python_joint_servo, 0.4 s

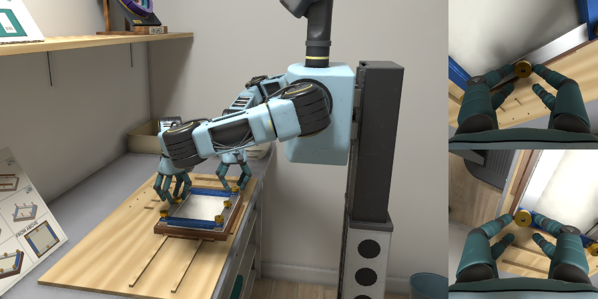R joints 74 52 -99 136 -113 82 -118, 298 -136 892, 0 0 -100, 90 43 0, 32, tips 19 -24 132, 19 24 131, -19 24 131, -19 -24 131. L joints 72 11 -88 79 -107 86 129, 467 -14 886, -1 0 -100, 51 86 0, 31, tips 19 24 131, 19 -24 131, -19 -23 131, -19 24 131. Torso joints 734. Base. Camera 56 1143 1403, 20 -94 -29, -98 -21 0
right.servo_j([1.284, 0.902, -1.730, 2.376, -1.976, 1.439, -2.067])
right.gripper.move(0.032)
right.move_thumb(0.019, -0.024, 0.132)
right.move_index(0.019, 0.024, 0.131)
right.move_middle(-0.019, 0.024, 0.131)
right.move_ring(-0.019, -0.024, 0.131)
left.servo_j([1.255, 0.185, -1.529, 1.383, -1.869, 1.500, 2.243])
left.gripper.move(0.031)
left.move_thumb(0.019, 0.024, 0.131)
left.move_index(0.019, -0.024, 0.131)
left.move_middle(-0.019, -0.023, 0.131)
left.move_ring(-0.019, 0.024, 0.131)
torso.move(0.734)
base.move(0.000, 0.000, 0.000)

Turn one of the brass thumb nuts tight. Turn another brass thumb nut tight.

right.servo_j([1.325, 0.872, -1.760, 2.348, -1.954, 1.418, -2.543])
right.gripper.move(0.008)
right.move_thumb(0.019, -0.017, 0.131)
right.move_index(0.019, 0.019, 0.131)
right.move_middle(-0.019, 0.019, 0.131)
right.move_ring(-0.019, -0.019, 0.131)
left.servo_j([1.228, 0.207, -1.492, 1.397, -1.900, 1.522, 2.708])
left.gripper.move(0.019)
left.move_thumb(0.019, 0.018, 0.131)
left.move_index(0.019, -0.018, 0.131)
left.move_middle(-0.019, -0.018, 0.131)
left.move_ring(-0.019, 0.019, 0.131)
